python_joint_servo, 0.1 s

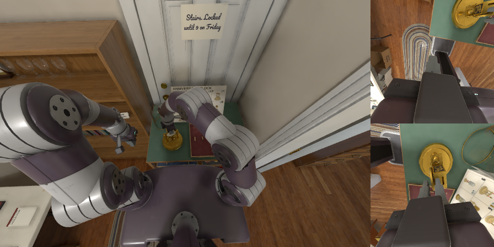R joints -38 34 35 75 -2 36 -70, 413 66 197, 1 0 -100, 94 33 1, 17. L joints 18 -9 25 133 2 30 -19, 279 239 326, 1 0 -100, 0 -100 0, 0. Torso joints 917. Base. Camera 20 -23 901, 54 -1 -84, -3 -100 -1
right.servo_j([-0.666, 0.587, 0.616, 1.304, -0.028, 0.631, -1.220])
right.gripper.move(0.017)
left.servo_j([0.309, -0.155, 0.429, 2.330, 0.032, 0.532, -0.337])
left.gripper.move(0.000)
torso.move(0.917)
base.move(0.000, 0.000, 0.000)

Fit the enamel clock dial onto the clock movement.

right.servo_j([-0.655, 0.525, 0.617, 1.350, -0.036, 0.649, -1.216])
right.gripper.move(0.020)
left.servo_j([0.308, -0.157, 0.429, 2.331, 0.032, 0.532, -0.336])
